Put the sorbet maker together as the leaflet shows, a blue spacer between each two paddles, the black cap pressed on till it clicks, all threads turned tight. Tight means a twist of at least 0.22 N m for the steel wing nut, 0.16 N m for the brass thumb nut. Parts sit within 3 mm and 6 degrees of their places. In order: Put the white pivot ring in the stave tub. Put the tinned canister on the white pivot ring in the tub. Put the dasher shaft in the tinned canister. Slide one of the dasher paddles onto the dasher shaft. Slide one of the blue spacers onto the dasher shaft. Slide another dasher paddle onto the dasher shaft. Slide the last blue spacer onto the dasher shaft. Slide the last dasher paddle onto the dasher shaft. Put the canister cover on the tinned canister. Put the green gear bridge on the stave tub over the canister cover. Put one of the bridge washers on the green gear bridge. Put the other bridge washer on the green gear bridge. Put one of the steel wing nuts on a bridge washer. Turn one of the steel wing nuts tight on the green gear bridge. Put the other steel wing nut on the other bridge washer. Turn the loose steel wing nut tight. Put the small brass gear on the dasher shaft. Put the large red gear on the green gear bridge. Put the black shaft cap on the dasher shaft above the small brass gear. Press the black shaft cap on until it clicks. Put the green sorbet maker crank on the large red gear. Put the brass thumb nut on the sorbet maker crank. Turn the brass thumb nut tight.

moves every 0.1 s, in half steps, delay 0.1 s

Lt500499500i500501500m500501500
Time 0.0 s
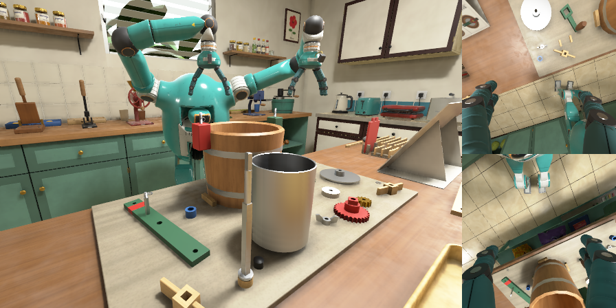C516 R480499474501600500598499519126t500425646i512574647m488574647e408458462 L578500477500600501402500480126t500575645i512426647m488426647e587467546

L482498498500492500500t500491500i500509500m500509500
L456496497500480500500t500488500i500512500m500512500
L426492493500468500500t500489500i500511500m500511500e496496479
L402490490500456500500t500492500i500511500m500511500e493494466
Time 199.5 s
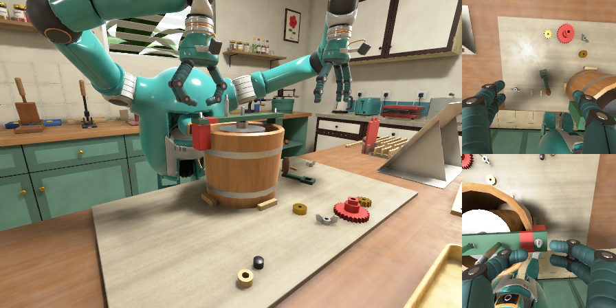C516 R484508378500600499419500442029t500476629i512522631m488523631e411464376 L574503413500600500419500442118t500568647i512434648m488434648e589472481

hold
Li500496499
R498494500 L496512487500496500500t500492500i500507500m500508500
R494484499 L488530467500486500500t500488500i500511500m500512500
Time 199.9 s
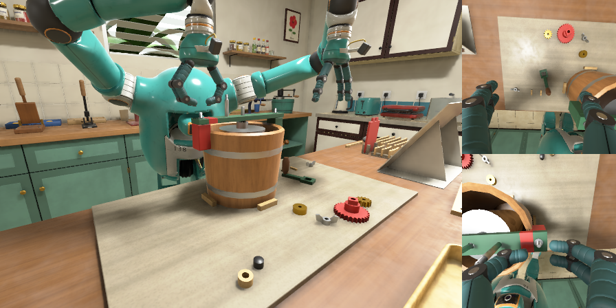C516 R484508378500600499419500442029t500476629i512522631m488523631e411464376 L574503413500600500419500442126t500575646i512427647m488427647e589472481

R477482493 L480550445500478500500t500489499i500511499m500511499
R446490485 L476566428500472500500t500492499i500510499m500510499
R418496479502500500500 L472576419500468500500t500493500i500511500m500511500
R399496475 L470578416500466500500t500494500i500512500m500512500
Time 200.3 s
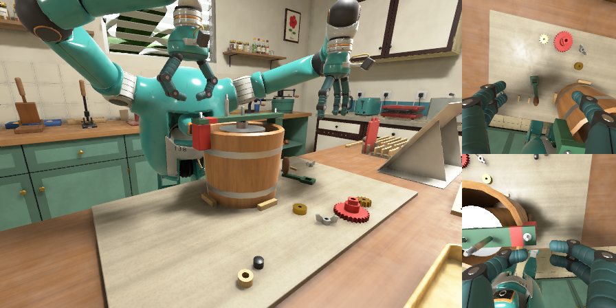C516 R476505376500600499419500442029t500476629i512522631m488523631e406463376 L570515400500600500430500428102t500561646i512442647m488442646e589474472

R393494474e398506510 L470576416500466502500t500494500i500512500m500512500e482518425
R393494474e398506518 L472574417498466502500t500493500i500511500m500512500e479518424
R393494474502500500500e402510523 L472576417498466500500t500492500i500512500m500512500
R391494474e405514528 L472578417498466500500t500492500i500512500m500512500
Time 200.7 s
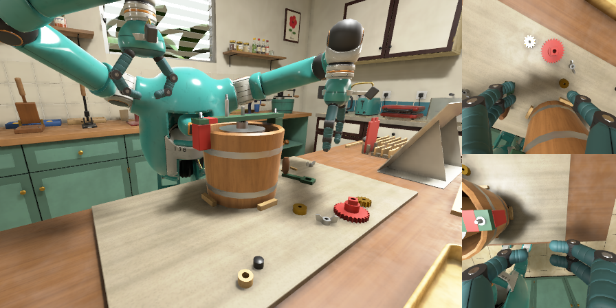C516 R453503370501600499419500442029t500476629i512522631m488523631e384465378 L564532382500600500451500413080t500553646i512456647m488457647e585478455

R391496474e410514533 L470576416500466500500t500491500i500512500m500512500
R393496474 L472574417498466500500t500491500i500512500m500512500
R403496476 L474570425498470500500t500491500i500511500m500510500
R418496479 L480558437498474500500t500489500i500505500m500505500
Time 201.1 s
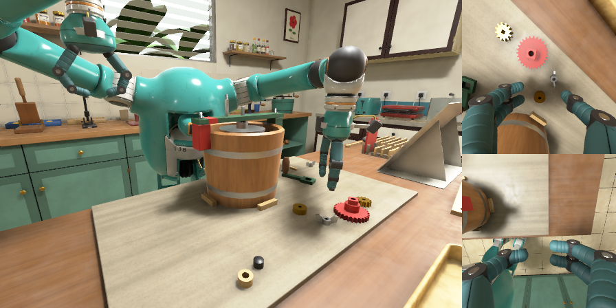C516 R430502364501600500419500442029t500476629i512522631m488523631e364468385 L558548364500600500474500403055t500542646i512470647m488471647e576485438

R446496487502500500500 L486538458498482500500t500488500i500504500m500504500
R476498495 L495516483t500488500m500502500
Lt500497499i500505499m500504499
R502500500 L502500500t500491497i500509498m500508498
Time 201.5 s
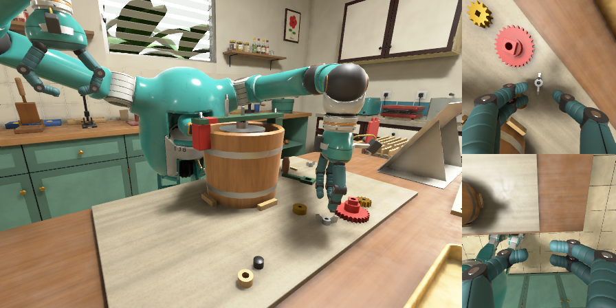C516 R420502362501600500419501442029t500476629i512522631m488523631e356470390 L555555357500600500485500401036t500529646i512475647m488476647e570491429

Lt500497499i500502500m500501500
Lt500492498i500503499m500503499
Lt500501501i500497501m500497501
Lt500501501i500496501m500496501
Lm500496501
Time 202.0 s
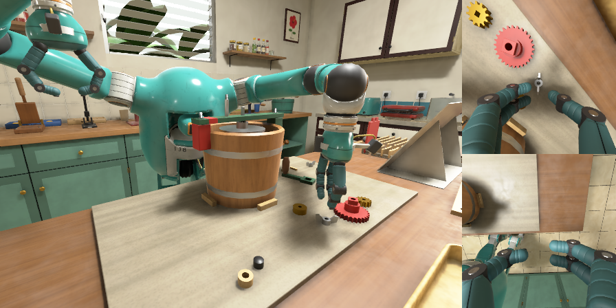C516 R420502362500600500419500442029t500476629i512522631m488523631e356470390 L555555357500600500484500401026t500523644i512480646m488480646e570491430

L500510500
L500530500500502500500
L502546500500504500500
L502548498500504500500
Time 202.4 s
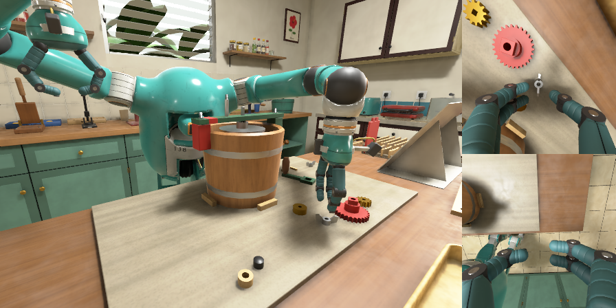C516 R420502362500600500419500442029t500476629i512522631m488523631e356470390 L555558357500600500484500401032t500525645i512476647m488476646e570492429

L500540498
L500530500
L500520500500500500500
L500510500
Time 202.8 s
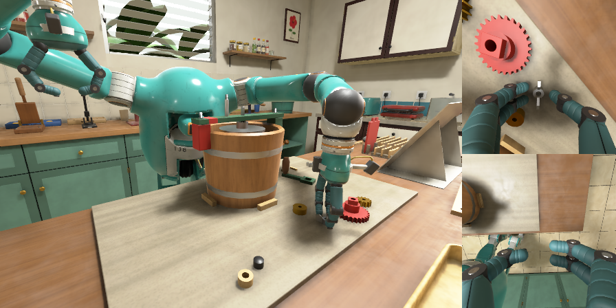C516 R420502362500600500419500442029t500476629i512522631m488523631e356470390 L556566356500600500482500402032t500525645i512476647m488476646e570497429

hold
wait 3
L500502500t500496500i500505500m500504500
L502500500
Lt500496500m500504500
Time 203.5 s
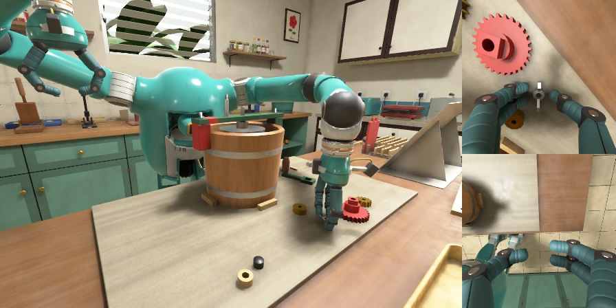C516 R420502362500600500419500442029t500476629i512522631m488523631e356470390 L556567357500600500482500402031t500524645i512477646m488477646e570497429

Lt500496500i500505500m500504500
Lt500496500i500505500m500504500
Lt500496500i500505500m500504500
Lt500496500i500505500m500504500
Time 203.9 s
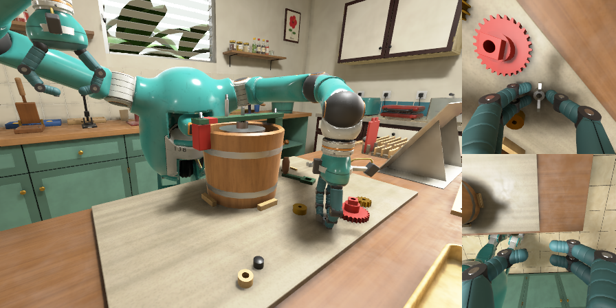C516 R420502362500600500419500442029t500476629i512522631m488523631e356470390 L556567357500600500482500402021t500519645i512481647m488482646e570497429

Lt500496500i500505500m500504500
Lt500496500i500506499m500504500
Lt500496500i500506499m500505500
Lt500501500i500506500m500499500
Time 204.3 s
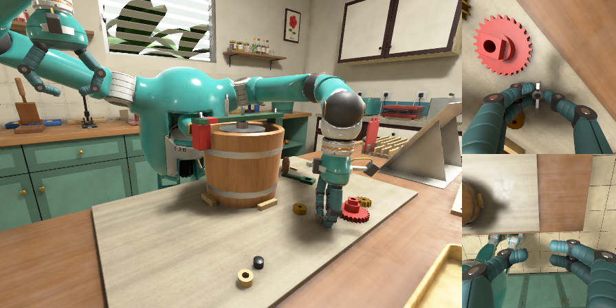C516 R420502362500600500419500442029t500476629i512522631m488523631e356470390 L556567357500600500482500402012t500515645i512486647m488485647e570497429

hold
Li500505500m500499500
Li500506500
L500496500t500499500i500502499m500501500
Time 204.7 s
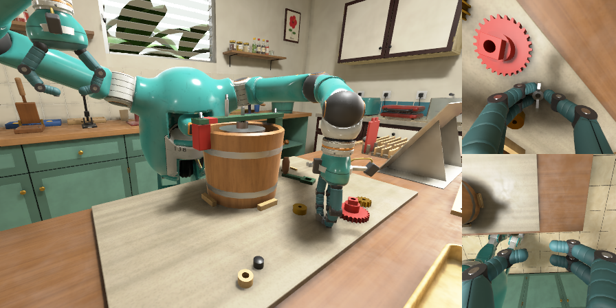C516 R420502362500600500419500442029t500476629i512522631m488523631e356470390 L556567357500600500482500402012t500516646i512489647m488485647e570497429

L500470498500504500500t500493498i500506497m500506498
L500436498500506500500t500487495i500509495m500510496
L500406500500508500500t500485493i500511495m500512495
L500390502500510500500
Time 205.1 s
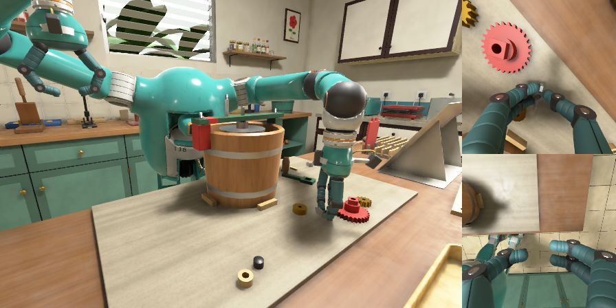C516 R420502362500600500419500442029t500476629i512522631m488523631e356470390 L556560356500600500480500402007t500514645i512493646m488486646e570494429

L494384501500512500500t500487494m500512495
L487388504500512500500t500488495
L471394511502514500500e485444501
L454400517502518500500
